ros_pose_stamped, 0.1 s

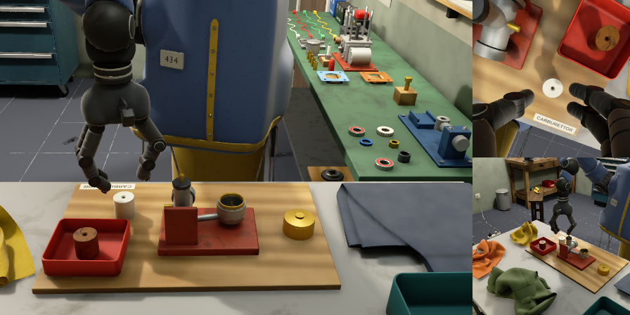R 593 4 101, 0 0 -100, 58 -82 0, 48, tips 0 -36 176, 15 35 178, -15 35 178. Camera 1281 349 563, -85 -17 -49, -22 98 3
pose: {position: {x: 0.5928, y: 0.0041, z: 0.1008}, orientation: {x: 0.953, y: 0.304, z: 0.002, w: 0.000}}
gripper: {position: 0.0482}
thumb: {thumb_x: 0.0000, thumb_y: -0.0360, thumb_z: 0.1765}
index: {index_x: 0.0152, index_y: 0.0346, index_z: 0.1783}
middle: {middle_x: -0.0152, middle_y: 0.0347, middle_z: 0.1783}

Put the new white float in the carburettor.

pose: {position: {x: 0.5930, y: 0.0040, z: 0.1009}, orientation: {x: 0.953, y: 0.304, z: 0.001, w: 0.000}}
gripper: {position: 0.0471}
thumb: {thumb_x: 0.0000, thumb_y: -0.0350, thumb_z: 0.1765}
index: {index_x: 0.0152, index_y: 0.0336, index_z: 0.1783}
middle: {middle_x: -0.0152, middle_y: 0.0337, middle_z: 0.1783}
